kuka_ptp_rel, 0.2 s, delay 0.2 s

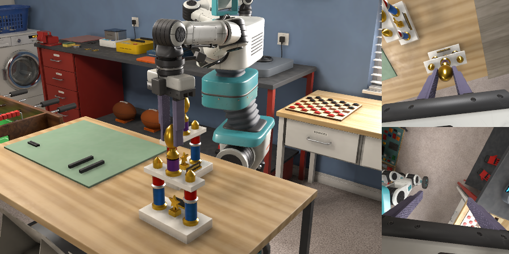R joints 105 6 67 127 65 97 43, 139 -507 1093, 0 0 -100, 0 -100 0, 128. L joints 60 133 -74 53 -70 96 -12, -68 773 1108, 0 0 -100, -90 43 0, 39. Torso joints 395. Base. Camera -509 1646 1506, 38 -85 -35, -92 -40 -1

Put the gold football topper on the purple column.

L: PTP_REL {A1 0.76, A2 -0.28, A3 0.56, A4 -0.23, A5 -1.11, A6 0.61, A7 -21.84}
L: GRIP(29.3)
